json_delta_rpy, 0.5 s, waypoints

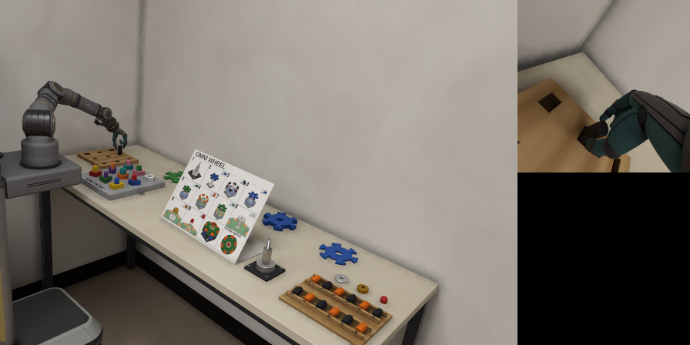R 595 281 861, -1 0 -100, 100 0 -1, 20, tips 13 17 104, 13 62 105, 5 36 62. Base. Camera -680 -1651 1597, 74 58 -33, 65 -75 13

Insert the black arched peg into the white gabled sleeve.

{"arm": {"position": {"x": 0.0, "y": 0.0, "z": 0.1}, "grip": 0.12, "thumb": {"thumb_x": 0.0, "thumb_y": 8.1, "thumb_z": -0.7}, "index": {"index_x": -0.2, "index_y": -10.0, "index_z": -0.6}, "middle": {"middle_x": 0.5, "middle_y": 1.1, "middle_z": 0.4}}, "base": {"forward": -0.2, "left": 0.2, "turn_left": 0.0}}
